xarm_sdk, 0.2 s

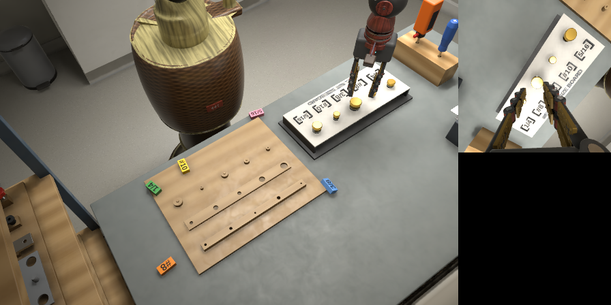R 492 351 114, 0 -1 -100, -74 -67 1, 40. Base. Camera 1026 -256 891, -55 19 -81, 45 89 -9
arm.set_servo_cartesian([491.8, 350.9, 113.8, 179.6, -0.1, -47.8])
arm.set_gripper_position(260)
base.move(0.0, 0.0, 0.0)

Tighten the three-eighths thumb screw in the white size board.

arm.set_servo_cartesian([492.9, 345.0, 112.9, 179.9, -0.1, -20.9])
base.move(0.0, 0.1, 0.0)
